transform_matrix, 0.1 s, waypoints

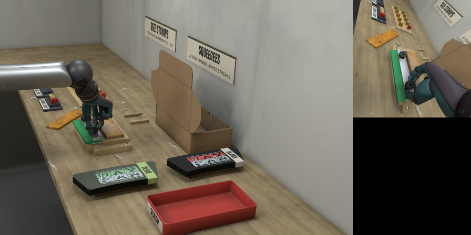R 617 -69 65, 0 -2 -100, 40 92 -2, 29, tips 15 25 124, 24 68 126, 7 69 125, -10 40 66, -21 39 59. Base. Camera 676 -1388 631, 14 92 -37, 99 -13 4
matrix: -0.918 0.397 -0.001 0.617 0.397 0.918 -0.018 -0.069 -0.006 -0.017 -1.000 0.065; gripper: 0.029; thumb: 0.015 0.025 0.124; index: 0.024 0.068 0.126; middle: 0.007 0.069 0.125; ring: -0.010 0.040 0.066; little: -0.021 0.039 0.059
base: 0.000 0.000 0.000

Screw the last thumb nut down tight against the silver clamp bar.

matrix: -0.893 -0.450 0.003 0.617 -0.450 0.893 -0.013 -0.067 0.003 -0.013 -1.000 0.064; gripper: 0.028; ring: -0.010 0.040 0.065; little: -0.022 0.040 0.059
